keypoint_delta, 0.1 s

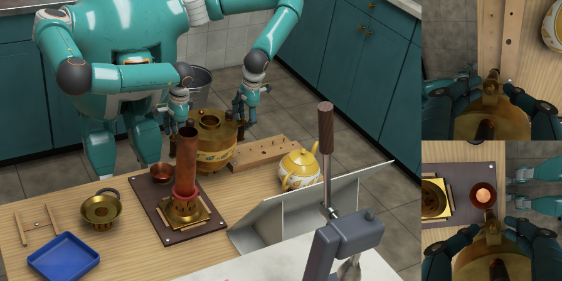R -40 996 1332, -5 99 10, -43 -12 89, 39, tips 0 -28 146, 12 28 147, -12 28 147. L 177 998 1439, -5 99 11, 43 13 -89, 33, tips 0 27 146, 12 -24 146, -12 -23 146. Base. Camera 1163, 4 60 80, 100 -7 0

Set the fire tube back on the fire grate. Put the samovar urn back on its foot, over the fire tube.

R499517501496499511506501490t500505500i500495500m500495500 L499516502498499505504501492t500493498i500505499m500504499 B500500500
